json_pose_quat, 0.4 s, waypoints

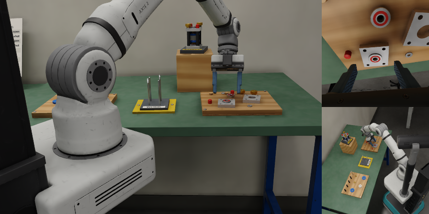R 620 -44 71, -40 -20 -89, 46 -89 0, 70. Base. Camera -334 -543 383, 72 61 -33, 63 -78 -4
{"arm": {"position": [0.620, -0.044, 0.071], "rotation": [0.054, 0.945, 0.231, -0.223], "gripper": 0.070}, "base": [0.000, 0.000, 0.000]}

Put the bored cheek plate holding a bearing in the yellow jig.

{"arm": {"position": [0.621, -0.044, 0.071], "rotation": [0.066, 0.933, 0.227, -0.273]}}
